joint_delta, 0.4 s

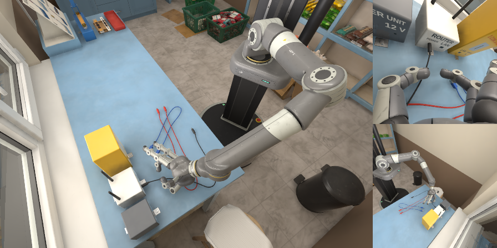R joints -46 78 -59 88 5 30 118, 754 -106 814, 35 -70 -62, -46 -70 54, 21, tips 0 -23 157, 30 125 157, 0 22 160, -30 124 157. Torso joints 721. Camera 896 117 1561, -46 -29 -84, -53 85 0

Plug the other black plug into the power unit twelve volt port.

R465500463508506733597501t500500500i500500500m500501500r500500500
